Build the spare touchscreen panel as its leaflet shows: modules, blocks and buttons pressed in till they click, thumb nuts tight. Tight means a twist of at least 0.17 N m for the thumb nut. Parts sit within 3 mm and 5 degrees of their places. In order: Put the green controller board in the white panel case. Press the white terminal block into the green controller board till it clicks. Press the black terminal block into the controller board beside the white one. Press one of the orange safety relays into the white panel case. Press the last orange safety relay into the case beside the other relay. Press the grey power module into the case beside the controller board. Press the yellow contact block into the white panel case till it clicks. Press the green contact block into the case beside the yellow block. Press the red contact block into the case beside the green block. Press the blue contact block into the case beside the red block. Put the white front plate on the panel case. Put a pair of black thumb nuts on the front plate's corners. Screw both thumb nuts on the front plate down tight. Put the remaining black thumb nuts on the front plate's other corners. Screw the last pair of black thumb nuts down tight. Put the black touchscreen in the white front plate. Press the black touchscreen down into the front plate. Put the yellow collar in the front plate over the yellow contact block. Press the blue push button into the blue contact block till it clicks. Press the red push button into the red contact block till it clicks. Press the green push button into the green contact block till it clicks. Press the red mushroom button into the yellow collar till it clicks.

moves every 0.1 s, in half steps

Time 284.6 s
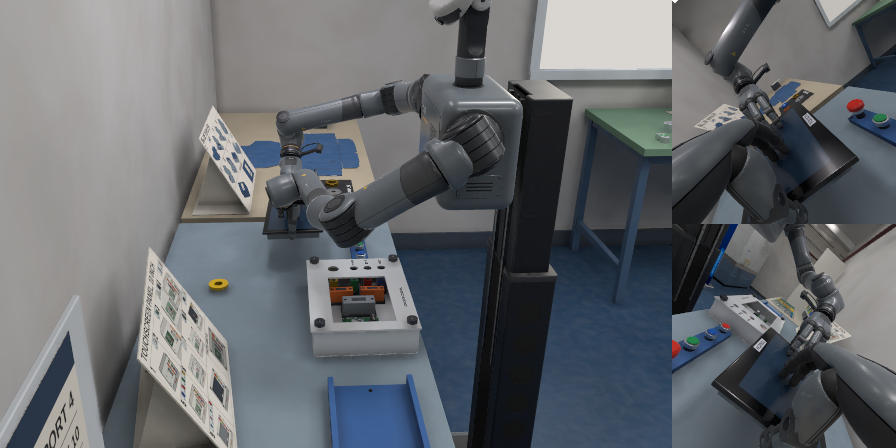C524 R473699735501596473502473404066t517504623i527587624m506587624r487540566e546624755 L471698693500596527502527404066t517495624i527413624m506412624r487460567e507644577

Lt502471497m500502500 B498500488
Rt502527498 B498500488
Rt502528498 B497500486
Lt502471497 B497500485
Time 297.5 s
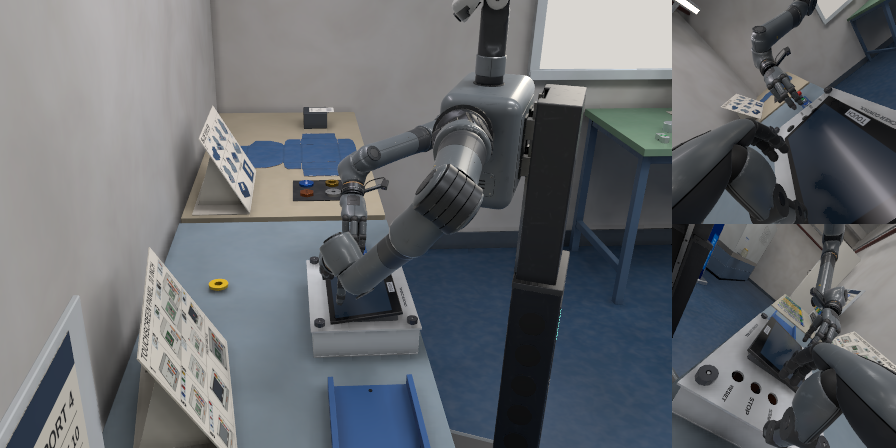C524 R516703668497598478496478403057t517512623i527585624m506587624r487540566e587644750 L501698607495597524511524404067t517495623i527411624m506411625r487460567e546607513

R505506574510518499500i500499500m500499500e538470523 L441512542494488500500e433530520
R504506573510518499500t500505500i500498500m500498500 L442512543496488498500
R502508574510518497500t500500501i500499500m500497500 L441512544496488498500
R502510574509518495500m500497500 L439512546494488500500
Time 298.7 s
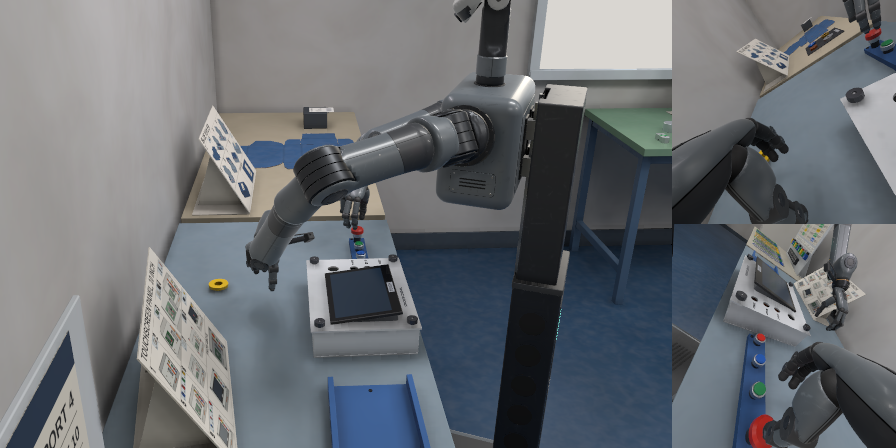C524 R518709723500600499457499410054t517511623i527582624m506582624r487540566e606626759 L455710640497600507543508410068t517495623i527411624m506411625r487460567e495610548

R503504547502502499500e500490503 L406518568490480498500
R500500518e497490503 L406518568492482496500e459512610
R500500503 L409520569493484495500e477536600
L409522566495488497500e489554598
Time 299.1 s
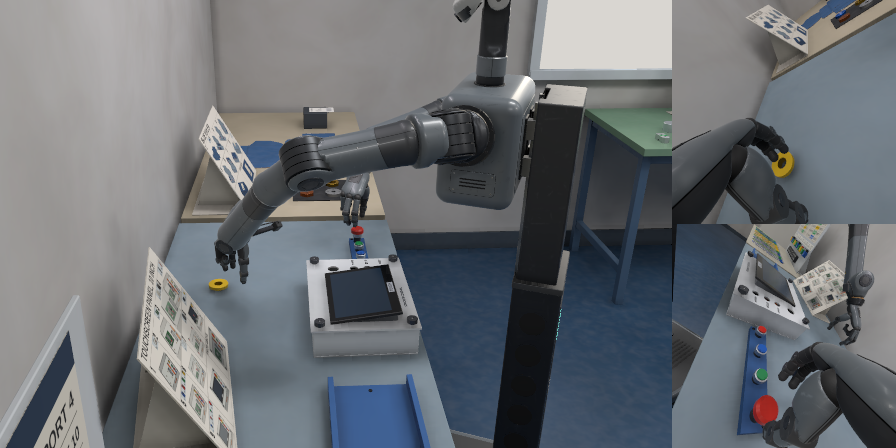C524 R518709728500600500456500410054t517511623i527582624m506582624r487540566e606625759 L434714654500600500554500416068t517495623i527411624m506411625r487460567e486613573

L421520558497494500500
L440514547
L463510528
hold
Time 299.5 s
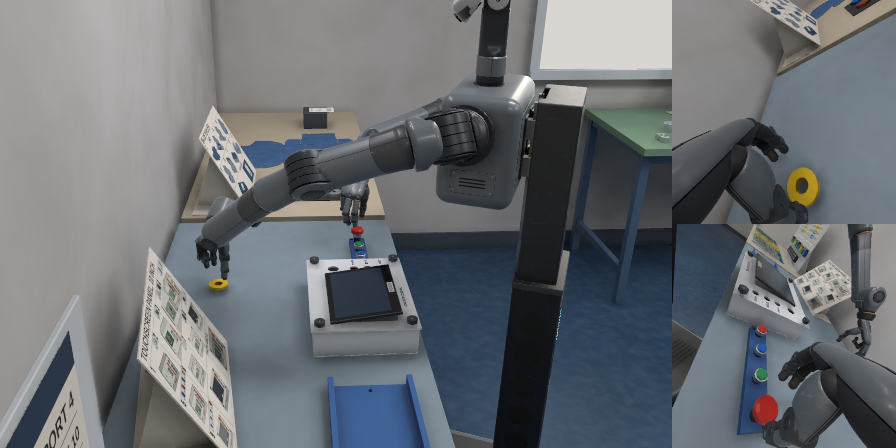C524 R518709728500600500456500410054t517511623i527582624m506582624r487540566e606625759 L422717663500600499556499417068t517495623i527411624m506411625r487460567e487624588

hold
L500502497
L500502500
hold
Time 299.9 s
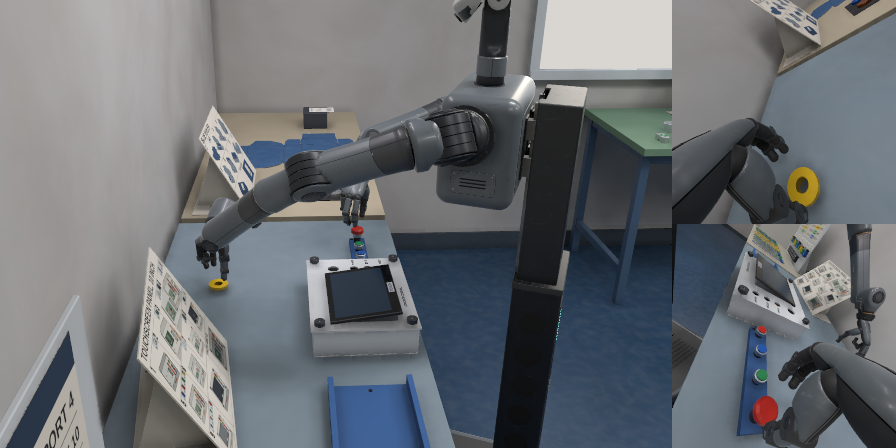C524 R518709727500600500456500410054t517511623i527582624m506582624r487540566e606625759 L422717663500600500556500417068t517495623i527411624m506411625r487460567e487625589

hold
hold
R504500502 L503500500
hold
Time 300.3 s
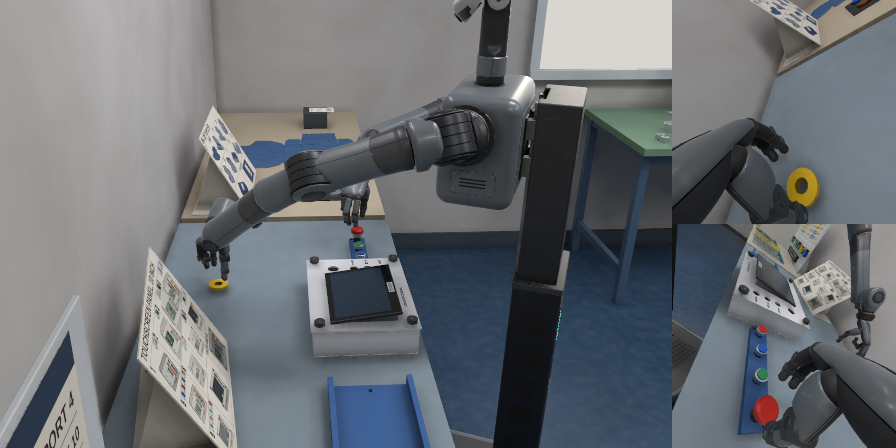C524 R519709728500600500456500410054t517511623i527582624m506582624r487540566e606624759 L422717663500600500556500417068t517495623i527411624m506411625r487460567e487625589

hold
hold
R500476494
R503452482
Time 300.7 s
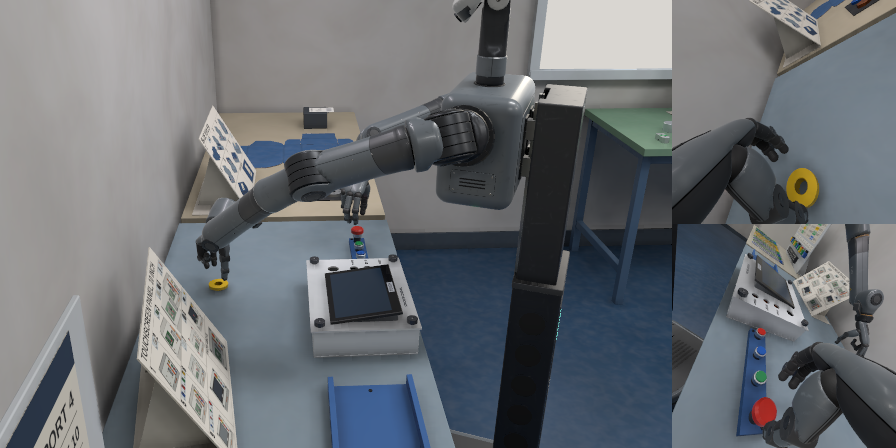C524 R519706727500600500456500410054t517511623i527582624m506582624r487540566e607623759 L422717663500600500556500417068t517495623i527411624m506411625r487460567e487625589

R508450444498504501500
R515462409494508502500
R521480391493512504500
R521496385491514505500
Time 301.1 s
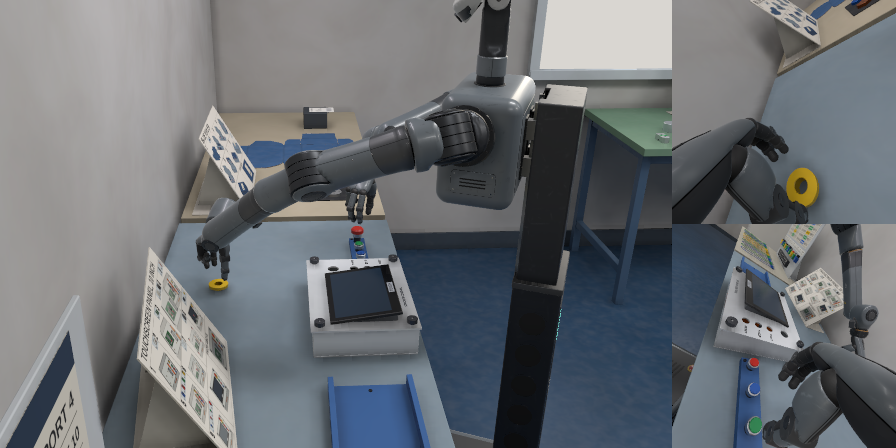C524 R522699707498600496450496413054t517511623i527582624m506582624r487540566e610619760 L423717663500600500556500417068t517495623i527411624m506411625r487460567e487625589

R520500384490516506500
R522500383488516507500
R523500381488516507500
R521500385491516508500
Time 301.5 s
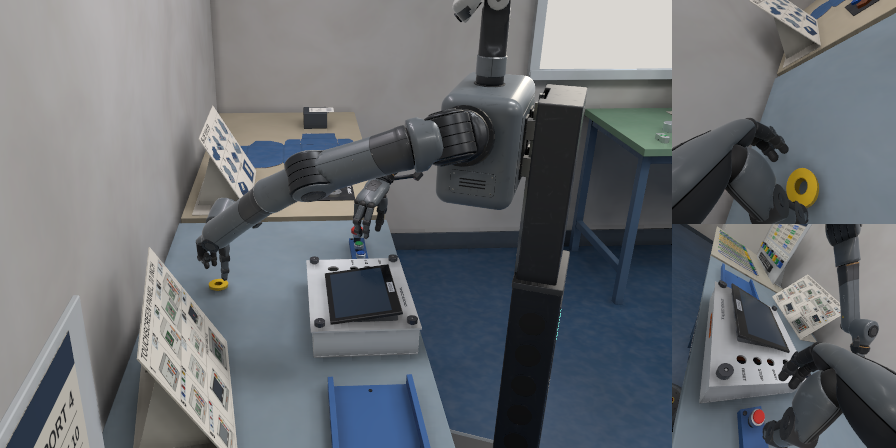C524 R527699681492599489440486421054t517511623i527582624m506582624r487540566e614630756 L422717663500600500556500417068t517495623i527411624m506411625r487460567e487625589

R517500402492514506500
R511498420494512508500e493540482
R512500427495510507500e484524490
R516502416492510506500e510566453
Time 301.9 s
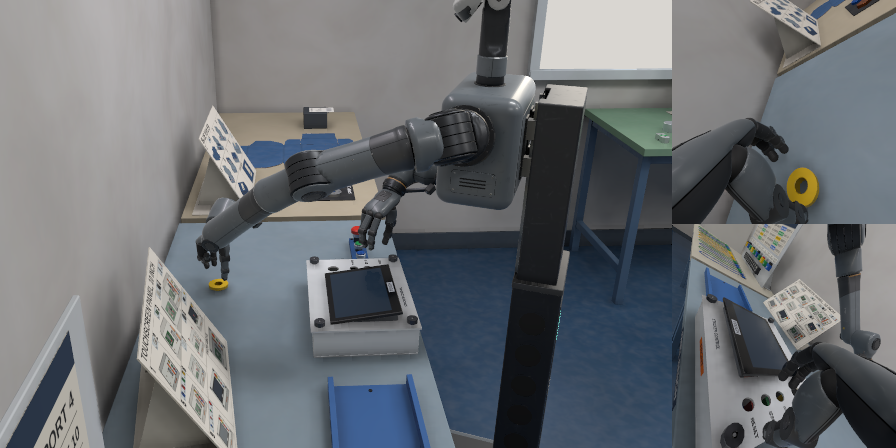C524 R529698662487598485434480428054t517511623i527582624m506582624r487540566e614643750 L422717663500600500556500417068t517495623i527411624m506411625r487460567e487625588

R521502394491514508500e535600414 L500500500
R522500383494514508500e537602391
R522498383496510508500e530586386
R516498403
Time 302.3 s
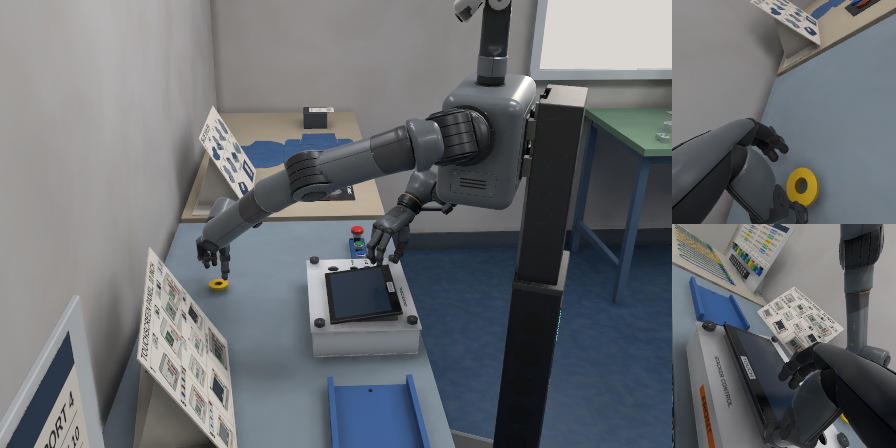C524 R534698637480596482429473435054t517511623i527582624m506582624r487540566e621664728 L423717663500600500556500417068t517495623i527411624m506411625r487460567e487625588

R510498431498502501500
R505500462
hold
hold
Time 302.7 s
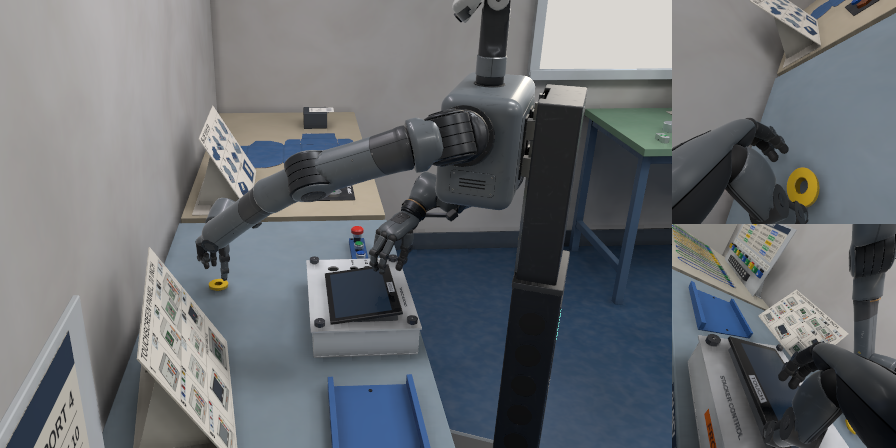C524 R535698630480596482428473436054t517511623i527582624m506582624r487540566e622669719 L422717663500600500556500417068t517495623i527411624m506411625r487460567e487625588

R501500502
R500502500
R500512500
R498524501
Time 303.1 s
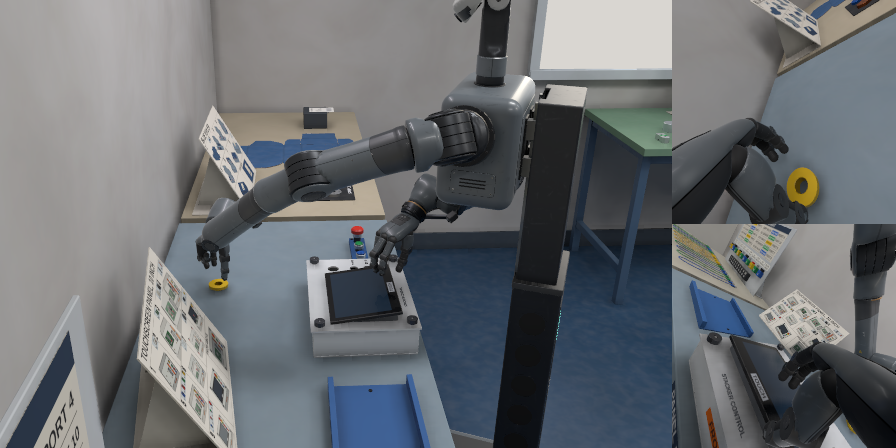C524 R535700630480596482428473436054t517511623i527582624m506582624r487540566e622669719 L422717663500600500556500417068t517495623i527411624m506411625r487460567e487625588

R500528503
R498528501
R496522501
R492512499
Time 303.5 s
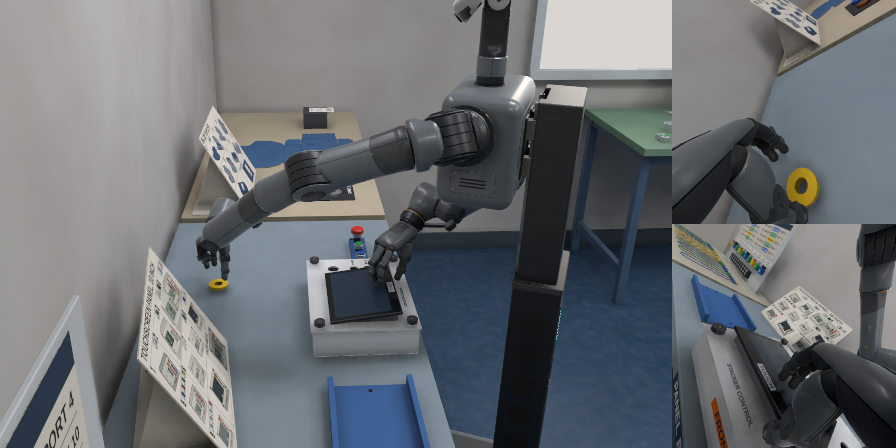C524 R534705630480596481428473436054t517511623i527582624m506582624r487540566e622669719 L423717663500600500556500417068t517495623i527411624m506411625r487460567e487625588

R489504499
R489502499
R489500499
R489500499
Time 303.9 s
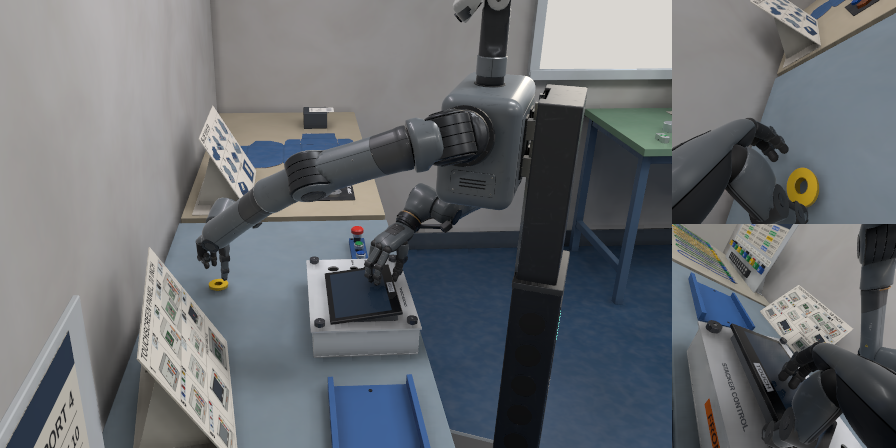C524 R532705630480596481428473436056t518510623i527582624m506582624r487540566e620670718 L423717663500600500556500417068t517495623i527411624m506411625r487460567e487625588

R489500499t499502500
R490500501
R493502501
R494504500t498505500
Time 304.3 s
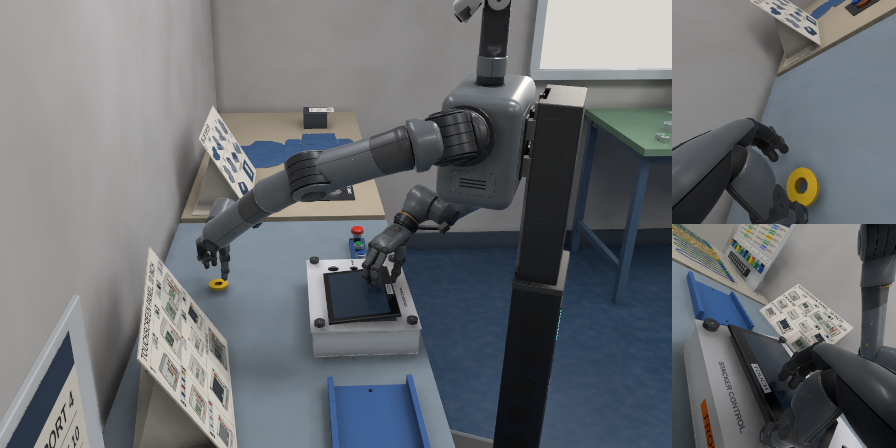C524 R530706630480596481428473436058t519507624i527582624m506582624r487540566e619671718 L423717663500600500556500417068t517495623i527411624m506411625r487460567e487625588

R496504501t497506500
R496504501t497507500
R496502501501498502500t496509500
hold
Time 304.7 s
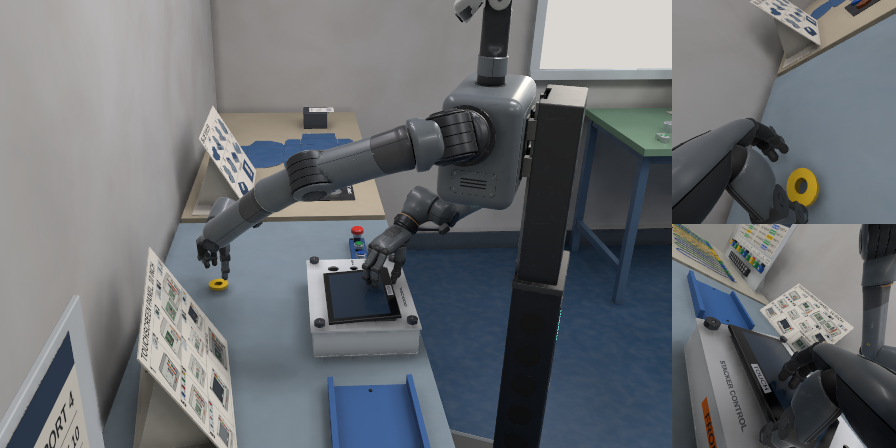C524 R531707630480596482429473435058t519508624i527582624m506582624r487540566e619671718 L423717663500600500556500417068t517495623i527411624m506411625r487460567e487625588

R496502501t495510500
hold
Rt495511499 L498500501
R498502501t495511499 L500480500
R501502502t495511499 L500456500
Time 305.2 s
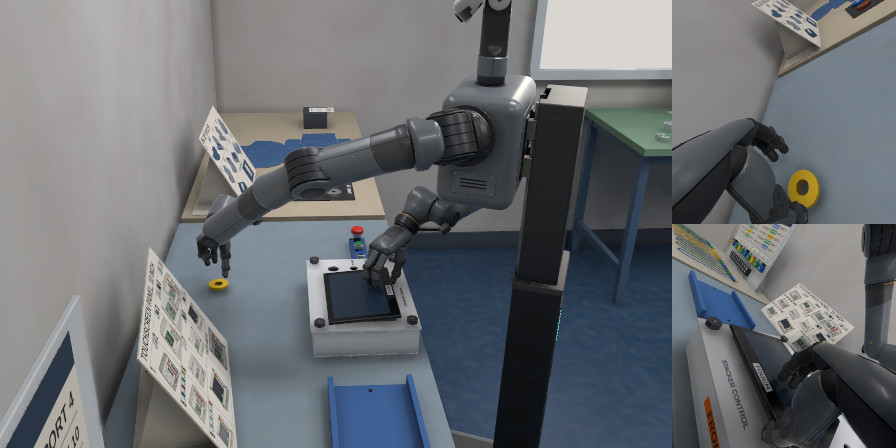C524 R531707630480596482428473435055t517510624i527582624m506582624r487540566e619671718 L423713663500600500556500417068t517495623i527411624m506411625r487460567e487623588

R504502502t495511499 L520432502
R506502500 L548420504
R506500500 L579438504
R507500502t498507499 L607474507
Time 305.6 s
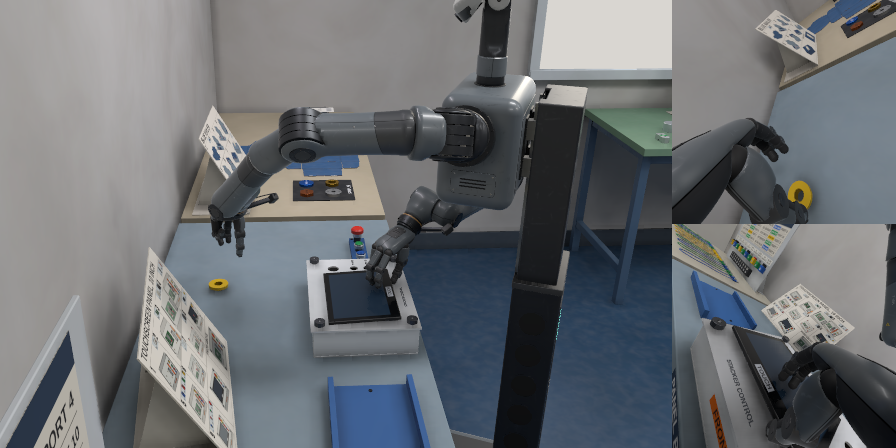C524 R533707630480596482429473435050t514515623i527582624m506582624r487540566e621670718 L436700664499600500556501417068t517495623i527411624m506411625r487460567e484601583

R508498501 L620494509
R511496501t500503500 L620500509e514412554
R510484502t502499500 L619502508e517432551
R508470501t503494501 L611502501e515456540
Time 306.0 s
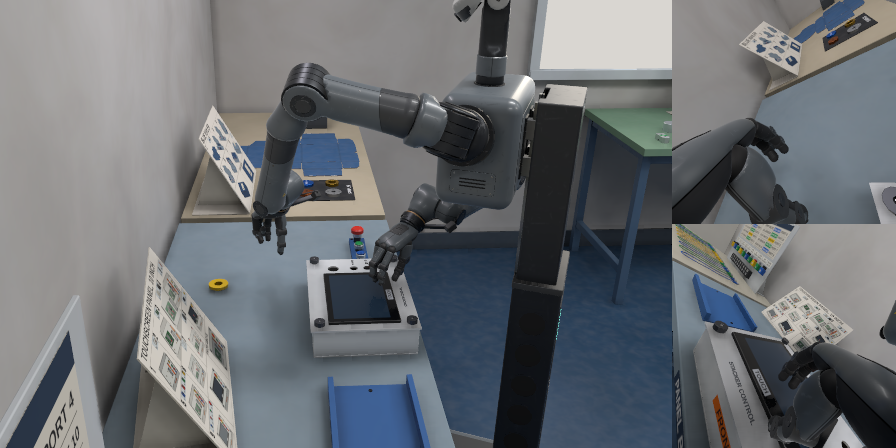C524 R535705630480596482429472435047t514518623i527582624m506582624r487540566e623669719 L463700666500600500556500417068t517495623i527411624m506411625r487460567e487582593

R504460499t503493500 L536500499e500498494
R501452502t502494500 L438502495e487540459
R488466536502504499500t501497500 L386502491e486552455
R476488580502508499500t500502500i500498500m500498500 L374502490
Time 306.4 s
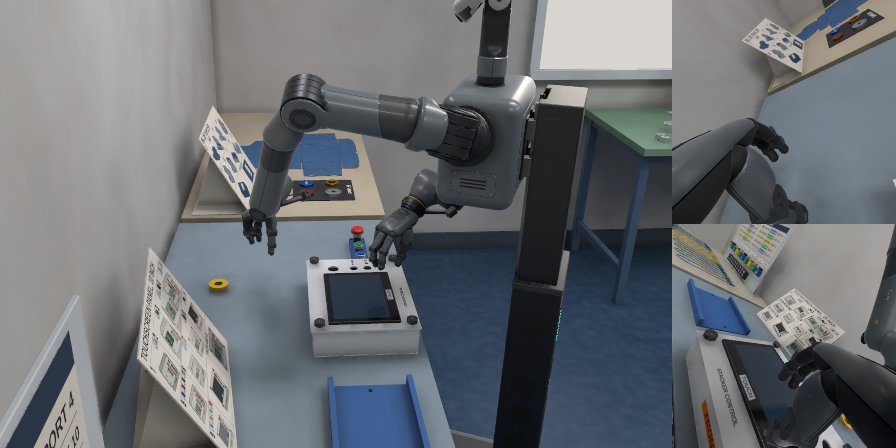C524 R534697636479596483428473437053t517512623i527582624m506582624r487540566e623668722 L450700665500600500556500417068t517495623i527411624m506411625r487460567e486587589

R475500604503516495500t500504500i500495500m500495500 L377502493
R478500610505528491500t500502500i500499500m500499500 L383506494
R476498609508534488500t501512499i500494500m500495499r500500499 L402534496
R477500606508536488500t500501500i500499500m500499500r500500501 L427568494
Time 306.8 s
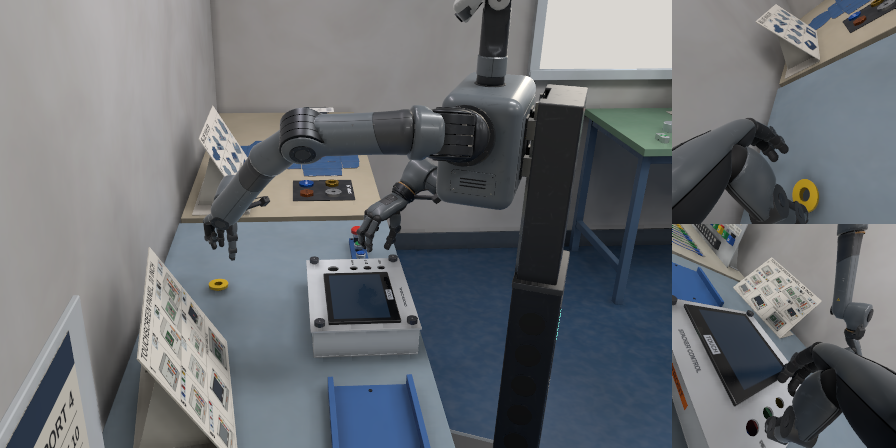C524 R528697660484598490414481452041t517520623i526578624m506578624r487540566e626660731 L427705664501600499555499417068t517495623i527411624m506411625r487460567e484603587

R474500606508536488500t500509499i500494500m500494499r500500499 L456578495
R472502607507536486500t499496500i500500501m500500501r500500501 L483568496
R475504610506536485500i500501500 L498542501
R476508609506534485500t500495501i500502500
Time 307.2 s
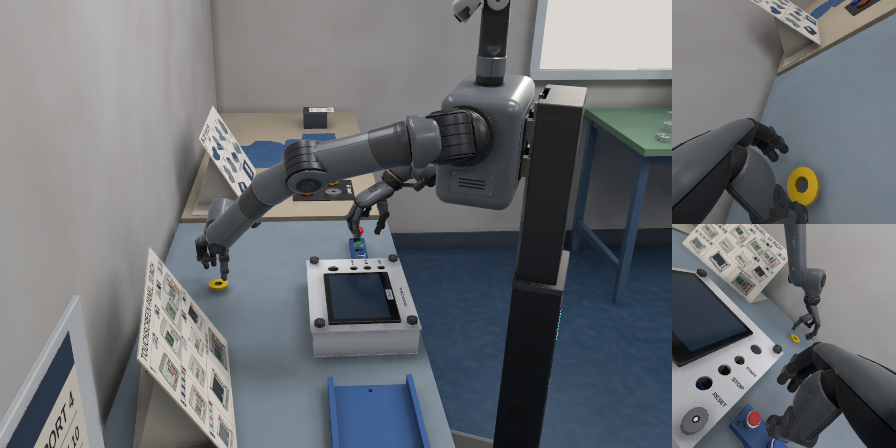C524 R523698684494600497403493476042t516518623i526577625m506577625r487540567e628656735 L422717663500600500556500417068t517495623i527411624m506411625r487460567e486620591

R478532592505532488500m500501500
R481562571502528490500 L503500500
R491572542502518493500
R497562515
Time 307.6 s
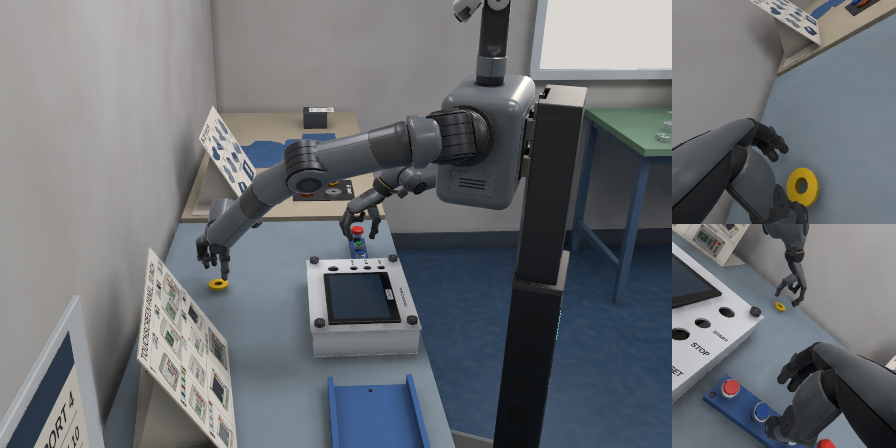C524 R520711698500600500400500493044t517516624i526577625m506577625r487540567e627657734 L423717663500600500556500417068t517495623i527411624m506411625r487460567e486620590

R501538502
R502512499
R500502497
hold
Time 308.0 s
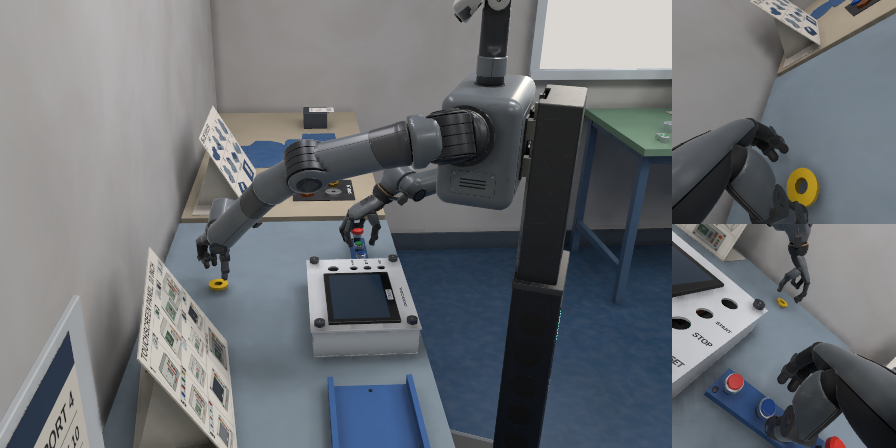C524 R520714698500600500400500493044t517516624i526577625m506577625r487540567e627658732 L423717663500600500556500417068t517495623i527411624m506411625r487460567e486620590

R500500500
hold
R500506500 L500506500
R500518500 L499520498
R500530500 L502532499
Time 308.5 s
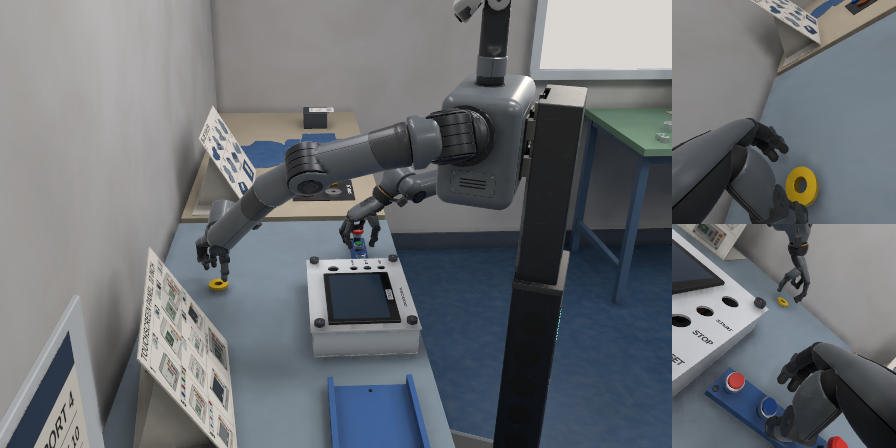C524 R520715698500600500400500493044t517516624i526577625m506577625r487540567e627659732 L422719663500600500556500417068t517495623i527411624m506411625r487460567e487622591

R500536500 L502534499
R500532500t500505500i500495500m500495500 L499532498t500494500i499505500m500504500
R500524500t500511500i499490500m500490500 L500526500t500488500i499511500m500510500
R500516500t500512500i499488500m500488500 L500516500t500488500i499512500m500512500
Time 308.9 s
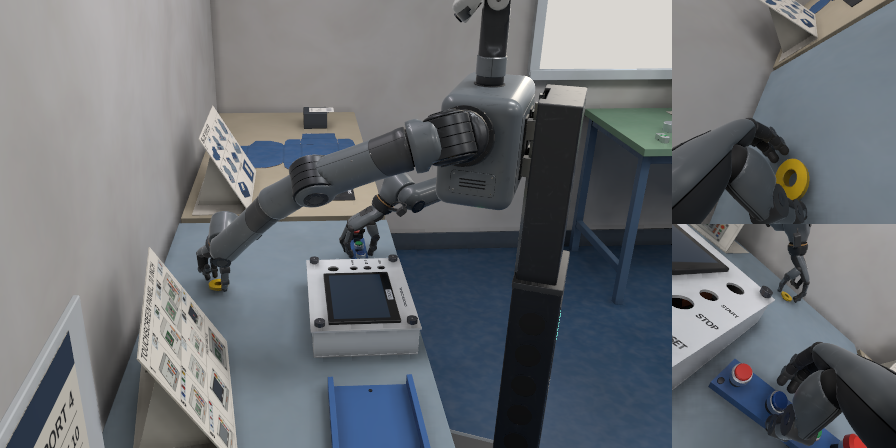C524 R520722698500600500400500493035t517521624i526573625m506573625r487540567e627661730 L422726663500600500556500417058t517490623i527416624m506415625r487460567e489630593

Rt500507499i500497499m500497499r500500499 Li500504500m500503499r500500499
R500502500t502520494i499490497m500490496r500500497 Lt500501500i500501500m500501500r500499500
Rt504531488i499485495m500486494 Lt500498500i500502500m500503500
R500500500t505535485i498481494m500484493r500500497 Lt501482497i499511499m500511498r500500498
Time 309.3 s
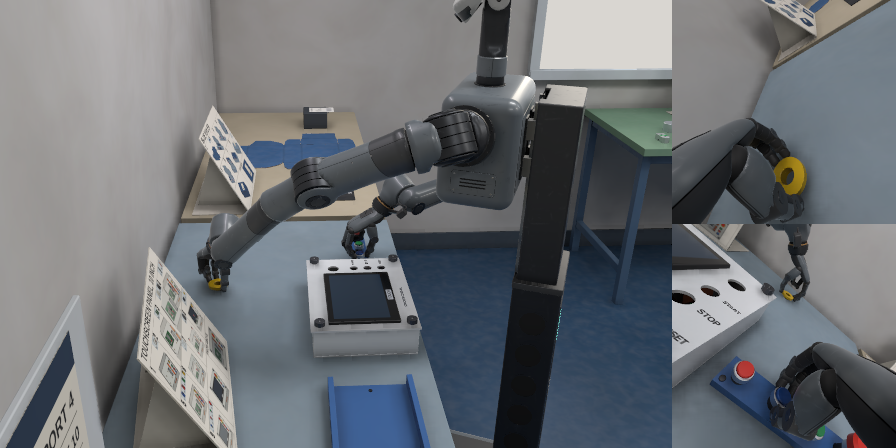C524 R520723698500600500400500493019t517530623i525567624m506564623r487540565e627661729 L422727663500600500556500417048t517486623i526421625m506421625r487459567e490631594

Ri498480494m500486494r500500497 Lt503467492i499518497m500517495r500500497
Rt504533486r500500497 L500498500t503465491i499518497m500516495
Rt504530487i499482494m500488495r500500497 L500490500t503469492m500516496r500500497
R500496500t504527489i499485495m500490496r500500497 L499482498t502475495i499514498m500514497r500500497
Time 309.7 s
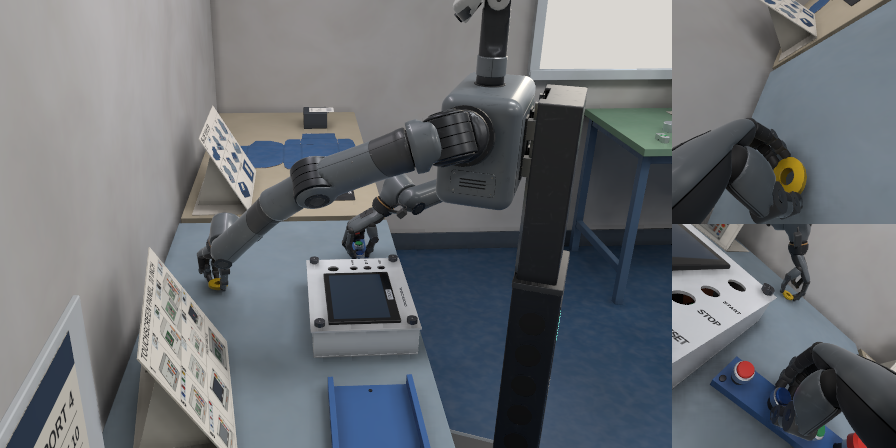C524 R520723698500600500400500493018t516530623i525566624m506563623r487540561e627661729 L423726663500600500556500417043t516483623i526423625m506424624r487459563e489629593

R500490500t503523492i499487496m500492497 L499474498t502480496i499511498m500511498
R500480500t503519494i499489497m500493498r500501497 L500476500t502485498i499508499m500508499r500500497
R500464500t503517495i499490497m500494498 L500486500t501490499i500506500m500505499
R500462500t503516495 Lt501492499i500504500m500504499r500499497
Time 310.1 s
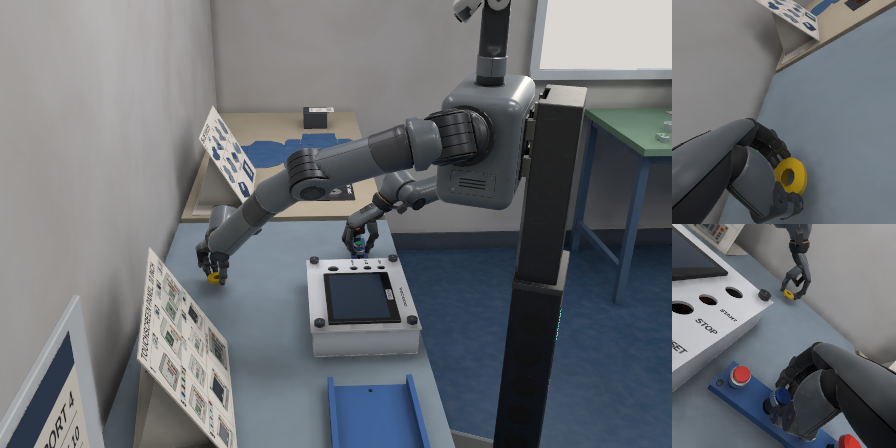C524 R520719698500600500400500493019t517530623i525567625m506564623r487541557e627660731 L422721662500600500556500417045t517484624i526423625m506424625r487459560e487625591

R500478500t502515496m500495498r500501499 Lt501494499i500503499m500503499
Lt501495499i500503499m500502499r500499499
Rt502517495i499489497m500494498r500501499 L501500502m500503499r500500501
Lt501491499i500504500m500504499
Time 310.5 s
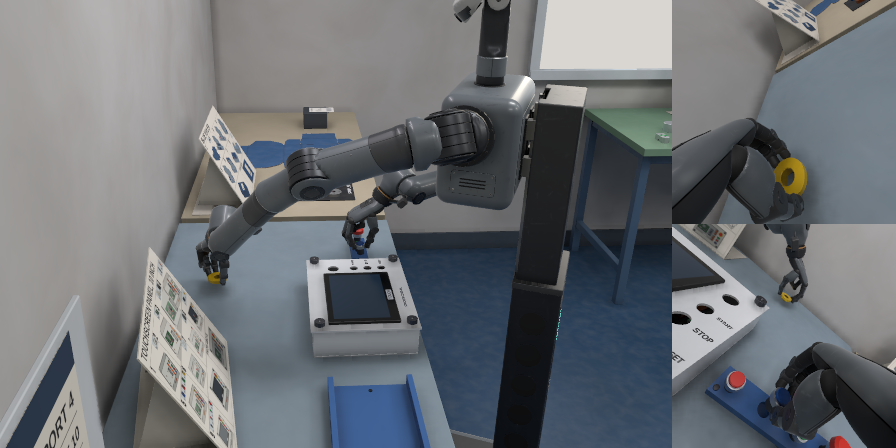C524 R520716698500600500400500493019t517529623i525567624m506564623r487542556e627659731 L422721663500600500556500417046t517485623i526423625m506424625r487458558e487625591

L501488502t501485498i499507499m500506498
L500464500t501482497i499509499m500508498r500499499
L499434498500498500500r500499498
L503404500500494500500t501484498
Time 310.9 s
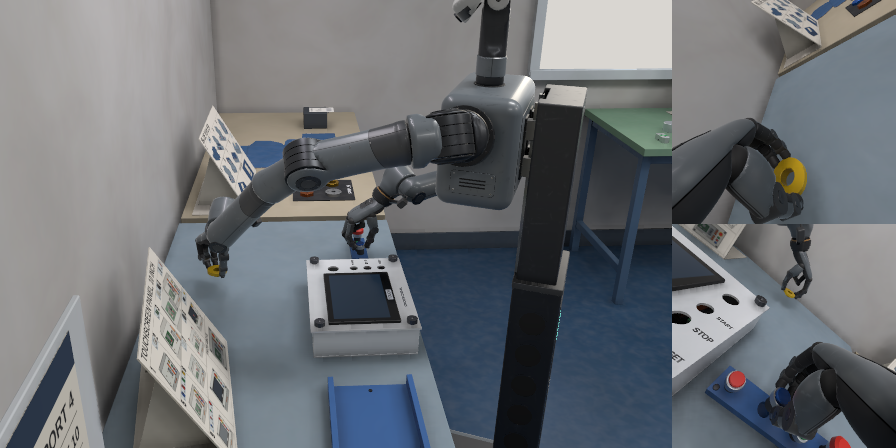C524 R520716698500600500400500493019t517529623i525567624m506563623r486542556e627659731 L423714663500600500556500417044t517484623i526423625m506424624r487458558e485617589

L517390499500488500500t501486498i499508499m500507499
L551402496499482498500t501487498i500507499
L581430494497478497500m500506499
L599464493500478497500t501488499
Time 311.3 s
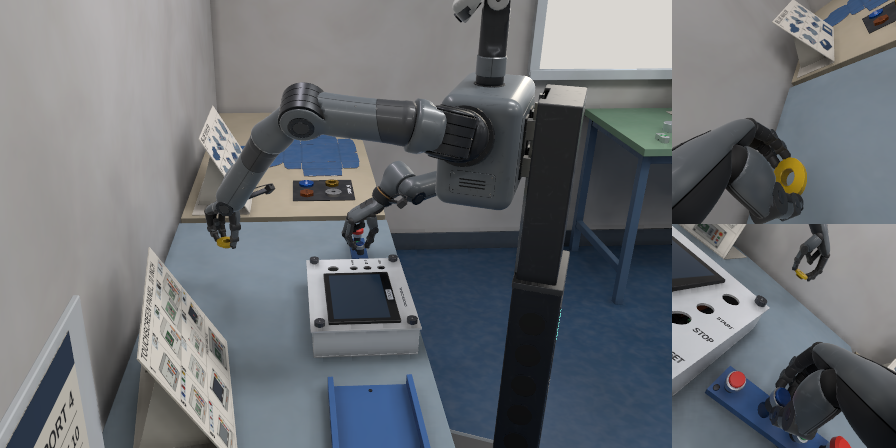C524 R520716698500600500400500493019t517529623i525567624m506563623r486542556e627659731 L433693663500600500566500425044t517484623i526423625m506424625r486457557e485587589

L607490491500480497500t501489499i500506500m500505499e520426515
L613502489497480497500e516452500
L618504485496478498500t501489499i500505499e508474488
L625502487497478500500t501490499e501496476
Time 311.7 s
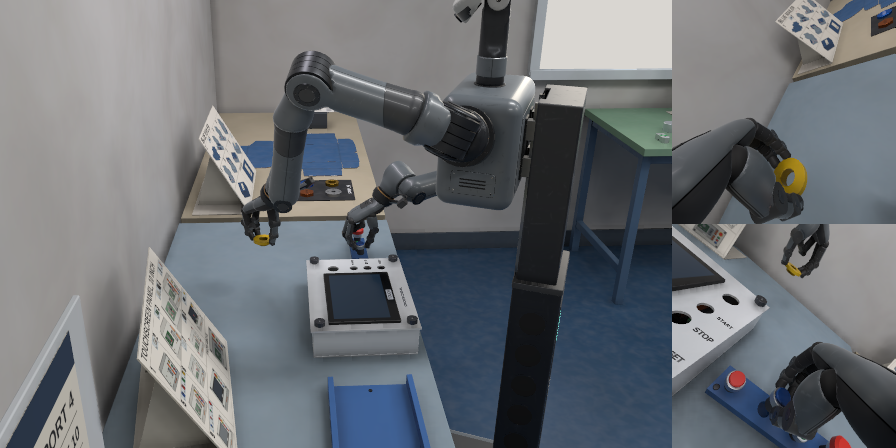C524 R520716698500600500400500493019t517529623i525567624m506563623r486542556e627659731 L458692661502600500578499437045t517485624i526423625m506424625r486457557e489575589

L626502488499478498500t501491499m500504499e493522467
L626504491500478497500e486548462
L624506492499478498500t501489499m500505499e482572466
L614524493499484498500t501488499i500506500e483592486
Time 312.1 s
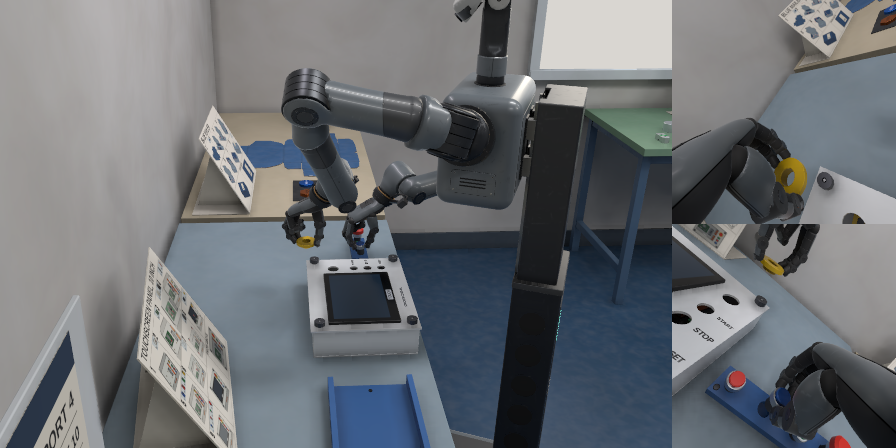C524 R520716698500600500400500493019t517529623i525567624m506563623r486542556e627659731 L486693658502600500587498451045t517485624i526423624m506424625r486457557e486585581

L599544493499488498500e486588514
L561556498e491570526
L525556502502498499500t501489499e495550522
L507536502t501491499i500505499
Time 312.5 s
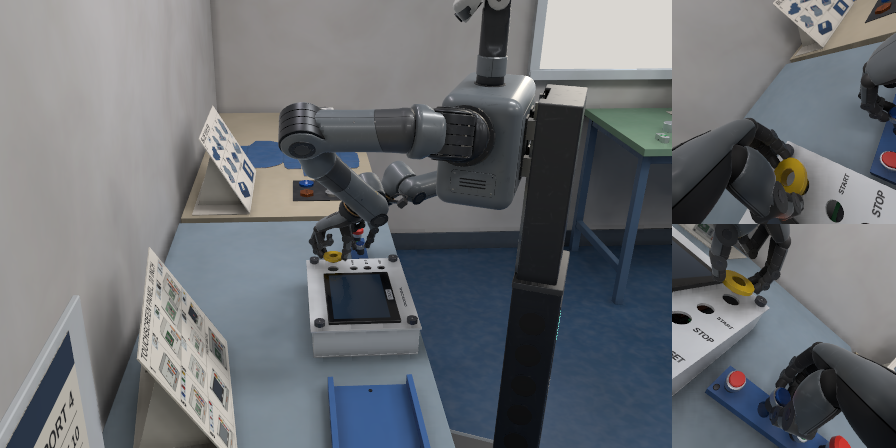C524 R520716698500600500400500493019t517529623i525567624m506563623r486542556e627659731 L500703658503600500590497457045t517484624i526423625m506424625r486457557e484601585

L502512499t501492499m500504499
Li500504499
hold
L500500500t501489499i500505500
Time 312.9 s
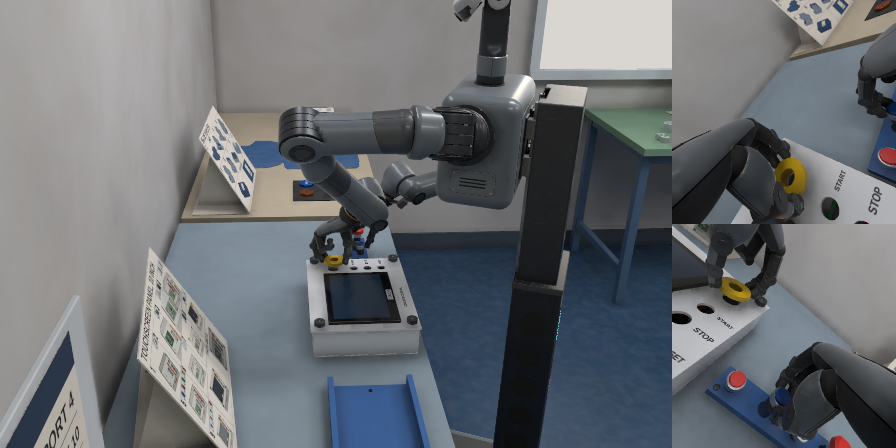C524 R520716698500600500400500493019t517529623i525567624m506563623r486542556e627659731 L500705657503600500590497456045t517485624i526423625m506424625r486457557e484602585

L499504498501500502500t501488499i500506500m500505499
L496508498t501487498i500506499
L496510498t500489498
L499510498t500490499i500505499
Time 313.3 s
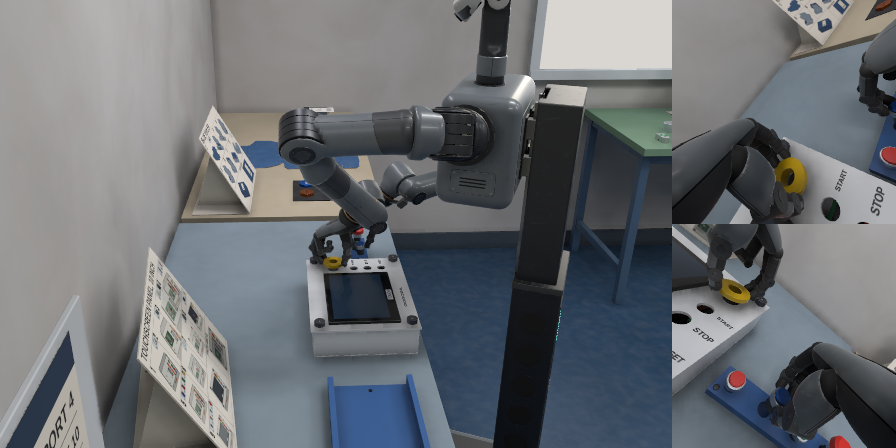C524 R520716698500600500400500493019t517529623i525567624m506563623r486542556e627659731 L500707657503600501590498457045t517484624i526423625m506424625r486457557e484603585

L500510500t500491499
L501510502t501490499e502522496
Lt501489499
L499502498t501488499i500506500
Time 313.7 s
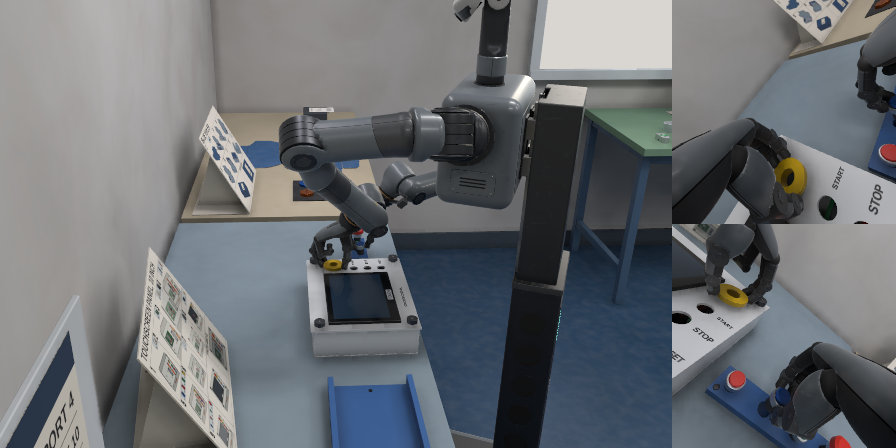C524 R520716698500600500400500493019t517529623i525567624m506563623r486542556e627659731 L500709657503600500590498457045t517485624i526423625m506424625r486457557e484606584

hold
Lt501489499
R500496500500498500500 Lt501491499i500505499
R500484500498488501500 L502502499t501492499m500504499
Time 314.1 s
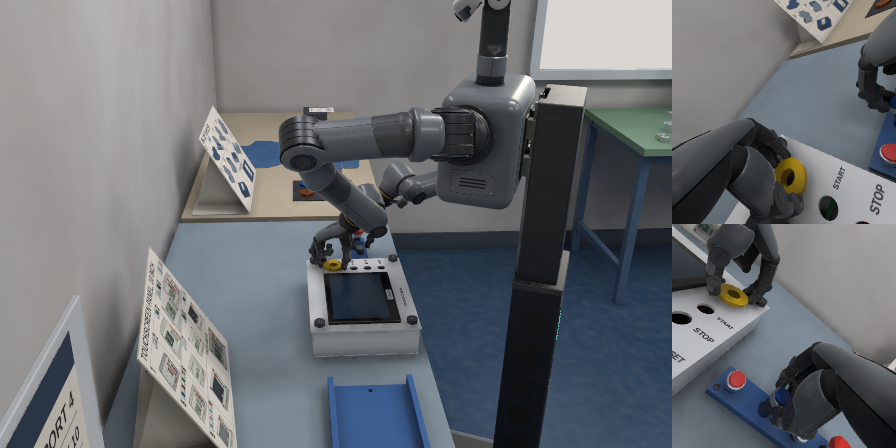C524 R520716698500600500400500492019t517529623i525567624m506563623r486542556e627659732 L500709657503600501590498456045t517485624i526423625m506424625r486457557e484606584

R500468500500474503500m500493497 Lt501494499i500503499m500503499
R500450497501458502500 L500502500t500498500i500501500m500501500
R502438493501448502500 Lt499500500i500499500m500499500
R508440478498444501500 Lt500501500i500499500m500499500
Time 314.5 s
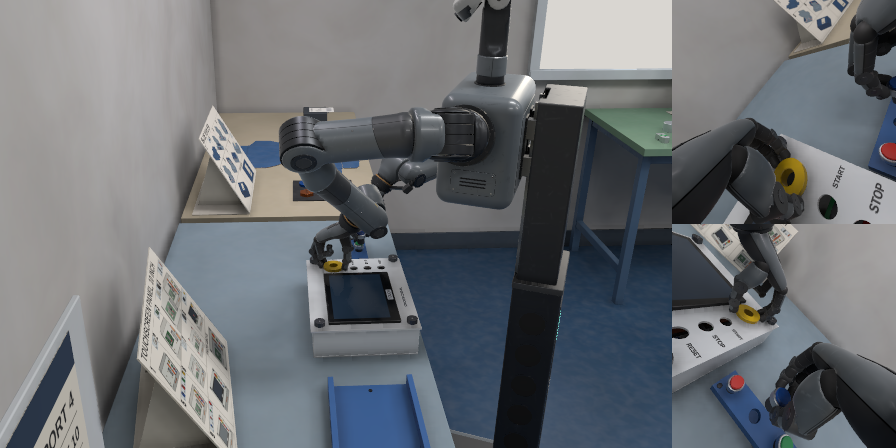C524 R520706697498600500407498464019t517529623i525567624m506563623r486542556e623647745 L500709657503600501590498457047t517486624i526422625m506423625r486457557e484606584

R512452461498442501500 L500498500t500501500i500498500m500498500
R518472446498440501500 L500492500t500502500i500497500m500497500
R520490436498442501500 L500482500t500505500i500495500m500494500r500501501
R520502434497442500500 L502468499t500503500r500501505
